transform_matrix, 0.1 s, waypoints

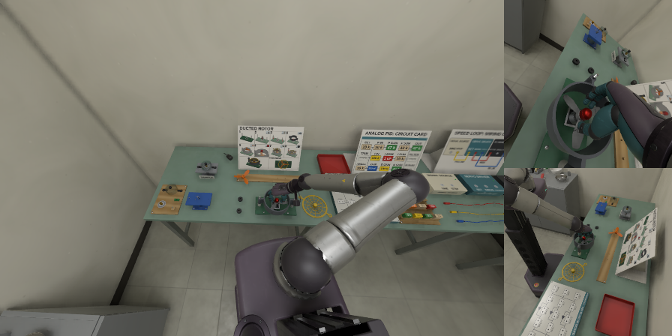R 424 -75 86, -1 -1 -100, 42 91 -1, 36, tips 15 21 124, 24 73 125, 6 72 126, -10 40 66, -22 39 59. Base. Head -10 52. Camera 15 138 941, 61 -11 -79, -17 -98 0
matrix: -0.909 0.416 -0.010 0.424 0.416 0.909 -0.012 -0.075 0.004 -0.015 -1.000 0.086; gripper: 0.036; thumb: 0.015 0.021 0.124; index: 0.024 0.073 0.125; middle: 0.006 0.072 0.126; ring: -0.010 0.040 0.066; little: -0.022 0.039 0.059
base: 0.000 0.000 0.000
head: -0.173 0.907

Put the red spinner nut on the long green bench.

matrix: -0.819 0.573 0.000 0.424 0.573 0.819 0.002 -0.075 0.001 0.002 -1.000 0.087; gripper: 0.037; thumb: 0.015 0.020 0.124; middle: 0.006 0.073 0.126; ring: -0.010 0.041 0.065; little: -0.022 0.040 0.058
head: -0.161 0.894
